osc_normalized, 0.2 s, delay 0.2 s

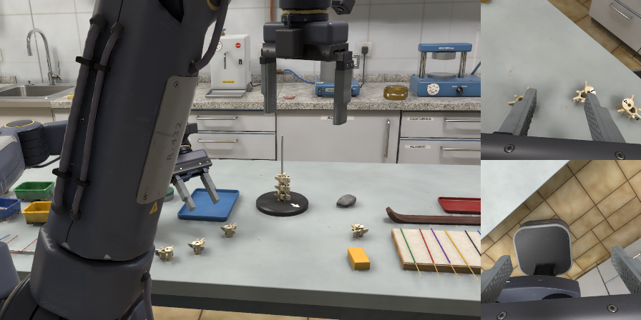R 443 -183 365, 0 0 -100, 0 -100 0, 110. L 543 156 93, -14 -72 -68, -98 19 0, 53. Camera -86 -553 506, 69 65 -32, 68 -74 -3

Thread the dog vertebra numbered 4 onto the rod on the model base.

[0.000, 0.000, 0.000, 0.000, 0.000, 0.000, -1.00, -0.115, 0.014, -0.038, 0.009, 0.000, -0.234, 0.04]
